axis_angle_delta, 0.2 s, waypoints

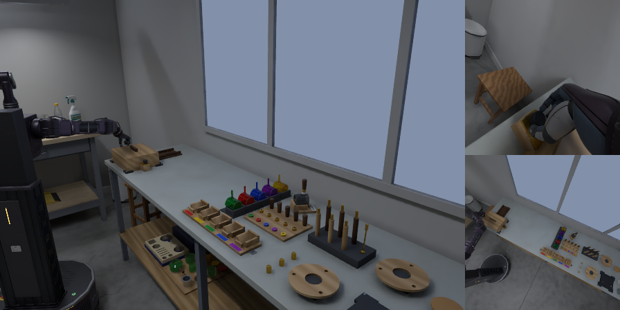R 648 -354 71, 0 0 -100, 82 -57 0, 17, tips 13 18 104, 13 59 105, 6 37 59, -8 35 52, -18 34 47. Base. Camera -1639 -1030 732, 95 -3 -31, -4 -100 -2

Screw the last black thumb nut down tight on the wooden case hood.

position: 0.0 0.0 -0.1; rotation: 0.02 0.62 -0.78 0.1; gripper: 1.6; thumb: -1.3 0.2 0.0; index: 1.1 -0.3 0.0; middle: 0.0 0.0 0.0; ring: 0.0 0.0 -0.1; little: 0.0 0.0 0.0
